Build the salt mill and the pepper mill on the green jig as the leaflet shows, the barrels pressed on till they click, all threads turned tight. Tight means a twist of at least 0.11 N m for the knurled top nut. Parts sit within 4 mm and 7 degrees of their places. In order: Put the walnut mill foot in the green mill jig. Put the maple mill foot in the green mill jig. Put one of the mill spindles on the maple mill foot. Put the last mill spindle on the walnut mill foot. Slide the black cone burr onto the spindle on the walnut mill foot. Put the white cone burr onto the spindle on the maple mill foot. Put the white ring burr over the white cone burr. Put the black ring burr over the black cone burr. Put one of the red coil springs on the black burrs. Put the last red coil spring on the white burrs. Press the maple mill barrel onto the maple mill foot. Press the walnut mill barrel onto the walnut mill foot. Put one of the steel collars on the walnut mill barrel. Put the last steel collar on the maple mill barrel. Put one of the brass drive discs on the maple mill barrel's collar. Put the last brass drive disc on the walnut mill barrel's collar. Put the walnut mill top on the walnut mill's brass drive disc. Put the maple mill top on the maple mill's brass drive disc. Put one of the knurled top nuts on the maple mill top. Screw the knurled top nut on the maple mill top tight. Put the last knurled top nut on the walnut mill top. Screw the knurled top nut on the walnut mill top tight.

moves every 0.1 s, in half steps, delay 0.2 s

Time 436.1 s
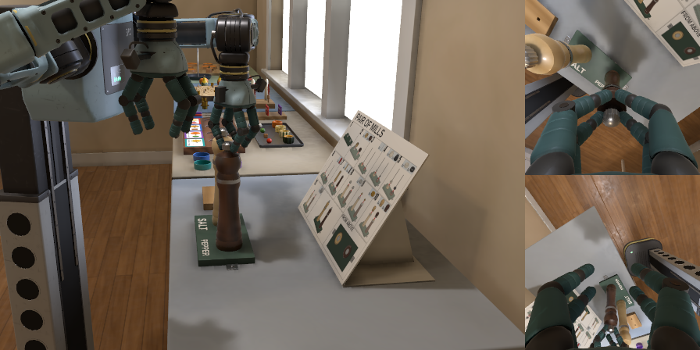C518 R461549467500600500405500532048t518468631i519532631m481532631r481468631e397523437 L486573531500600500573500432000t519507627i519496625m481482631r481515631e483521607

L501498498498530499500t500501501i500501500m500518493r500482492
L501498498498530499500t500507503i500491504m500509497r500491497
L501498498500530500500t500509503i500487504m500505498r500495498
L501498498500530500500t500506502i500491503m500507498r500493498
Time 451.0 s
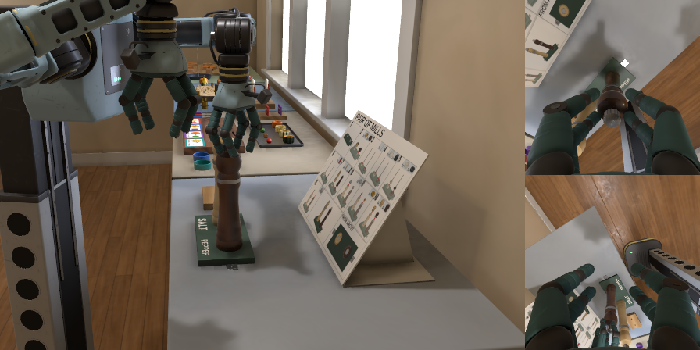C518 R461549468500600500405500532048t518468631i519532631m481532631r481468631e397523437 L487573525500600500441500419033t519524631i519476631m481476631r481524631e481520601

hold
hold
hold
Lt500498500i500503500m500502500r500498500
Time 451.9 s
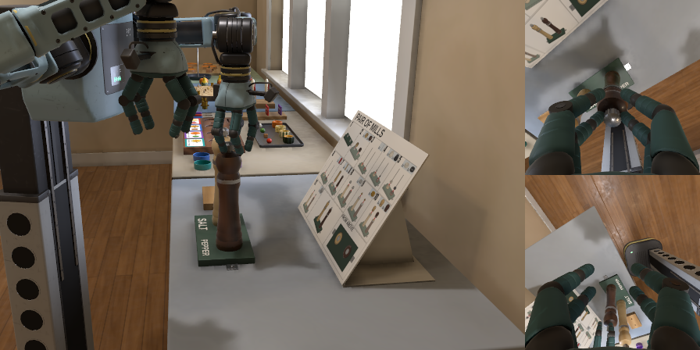C518 R461549468500600500405500532048t518468631i519532631m481532631r481468631e397523437 L487573525500600500456500410016t519517630i519485630m481482631r481518631e481520602

Lt500499500i500501500m500503499r500497499
Lt500491496i500515493m500518493r500482493
Lt500483491i500527485m500531485r500470485
Lt500480489i500531480m500536479r500464479
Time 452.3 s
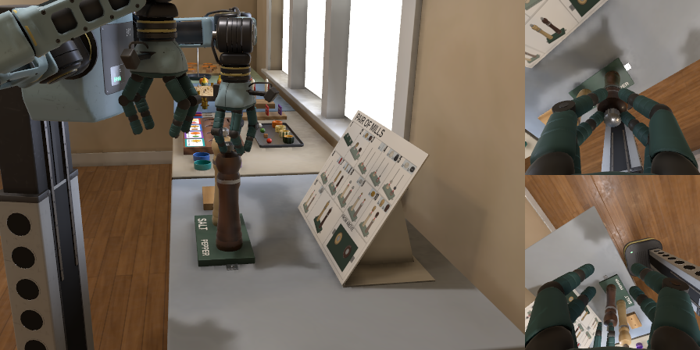C518 R460549468500600500405500532048t518468631i519533631m481532631r481468631e397523437 L487573525500600500456500410012t519515631i519487631m481481631r481519631e481520602

Lt500486492i500521486m500534480r500466480
Lt500493496i500512492m500526487r500474487
Lt500500499i500503498m500517493r500483493
Lt500506502i500493502m500507498r500493498
Lt500508503i500489504m500503499r500497499
Lt500506503i500492503m500505499r500495499
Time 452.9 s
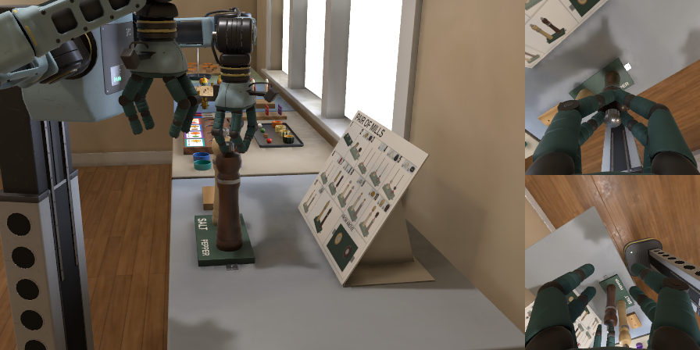C518 R461549468500600500405500532048t518468631i519532631m481532631r481468631e397523437 L487573525500600500456500410000t519509627i519497626m481484630r481517630e481520602

Lt500493497i500509495m500520491r500480491
Lt500482491i500525485m500532482r500468482
Lt500481489i500527482m500536478r500464479
Lt500488493i500519488m500534480r500466480
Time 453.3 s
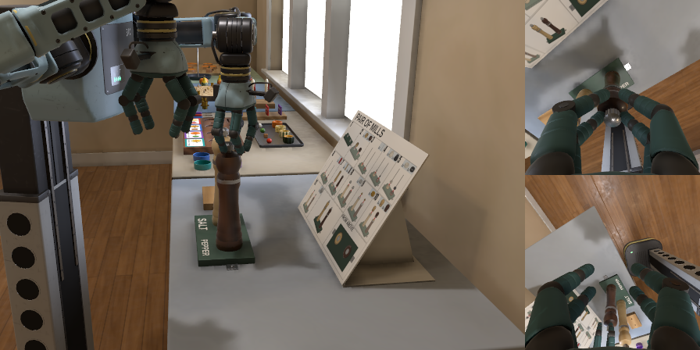C518 R460549468500600500405500532048t518468631i519532631m481532631r481468631e397523437 L487573525500600500456500410007t519514629i519491628m481483631r481517631e481520602

Lt500494497i500510494m500526487r500474487
Lt500501500i500501499m500517493r500483493
Lt500507503i500491504m500507498r500493498
Lt500509504i500488505m500503499r500497499
Lt500506503i500491504m500505499r500495499
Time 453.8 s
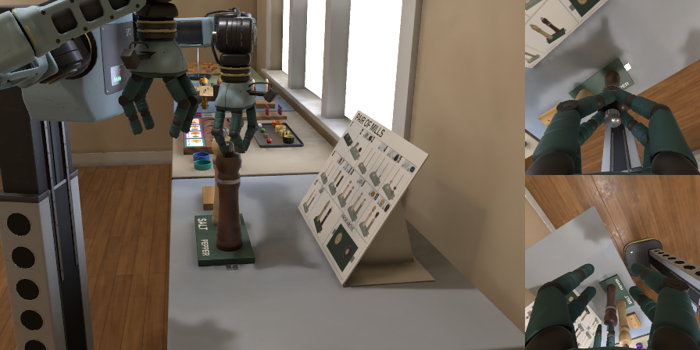C518 R461549468500600500405500532048t518468631i519532631m481532631r481468631e397523437 L487573525500600500456500410000t519510627i519497625m481483630r481517630e481520602

Lt500493497i500509496m500520492r500480492
Lt500481490i500525484m500533482r500468482
Lt500480489i500528482m500536479r500465479
Lt500488494i500518488m500534480r500466480
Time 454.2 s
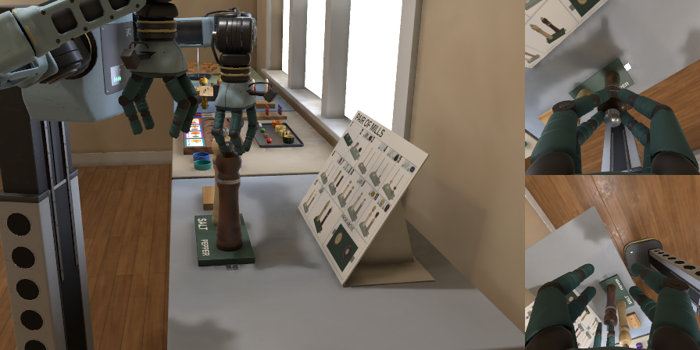C518 R461549468500600500405500532048t518468631i519532631m481532631r481468631e397523437 L487573525500600500456500410002t519512628i519494627m481483631r481517631e481520602

Lt500495498i500509495m500526487r500474487
Lt500501501i500501500m500517493r500483493
Lt500507503i500491504m500507497r500493497
Lt500509503i500487505m500503499r500497499
Lt500506502i500491503m500505498r500495498
Lt500493497i500509495m500520492r500480492
Lt500481491i500525485m500532482r500468482
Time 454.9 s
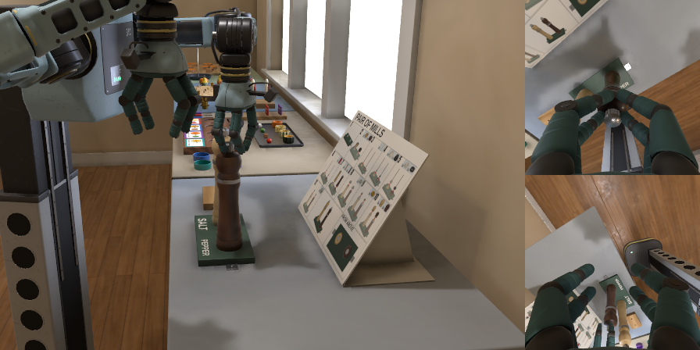C518 R461549468500600500405500532048t518468631i519532631m481532631r481468631e397523437 L487573525500600500456500410006t519514629i519492627m481483631r481518631e481520602

Lt500480490i500528483m500535479r500464479
Lt500488494i500518489m500534480r500466480
Lt500495497i500508495m500526487r500474487
Lt500501500i500499500m500517493r500483493
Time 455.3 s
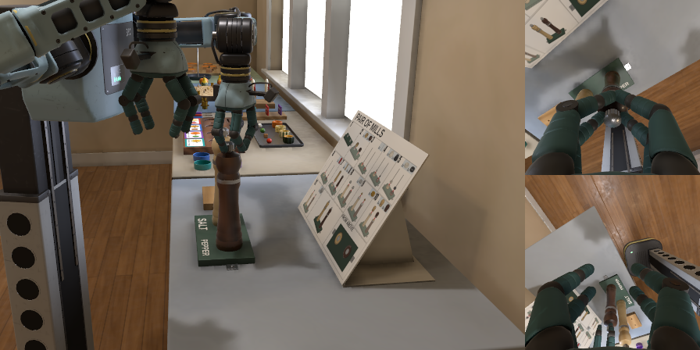C518 R461549468500600500405500532048t518468631i519532631m481532631r481468631e397523437 L487573525500600500456500410000t519509626i519498624m481484630r481517630e481520602

Lt500507503i500490504m500507498r500493498
Lt500509504i500487505m500503499r500497499
Lt500506502i500491504m500505498r500495498
Lt500492497i500510496m500520492r500480492
Lt500481491i500526485m500532482r500468482
Lt500480490i500528483m500535479r500465479
